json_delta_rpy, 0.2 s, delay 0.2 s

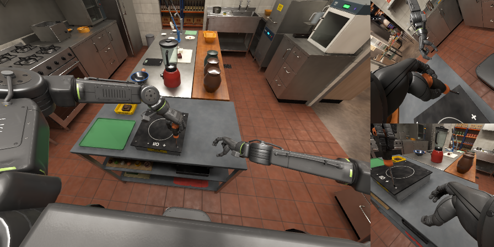R 417 -117 172, -10 51 -85, 98 21 1, 44, tips 13 11 105, 20 68 105, 6 68 105, -8 34 55, -18 33 50. L 454 85 258, 0 2 -100, 7 100 2, 25, tips 12 -19 104, 20 -56 105, 5 -58 106, -9 -36 47, -18 -35 43. Base. Head 6 51. Camera 130 7 721, 62 6 -78, 10 -99 0

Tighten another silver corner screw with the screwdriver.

{"right": {"position": {"x": 0.1, "y": -0.6, "z": -0.1}}, "left": {"position": {"x": -2.5, "y": -1.2, "z": -1.0}, "rotation": {"roll": 0.4, "pitch": 0.2, "yaw": 14.2}, "grip": 0.13}}
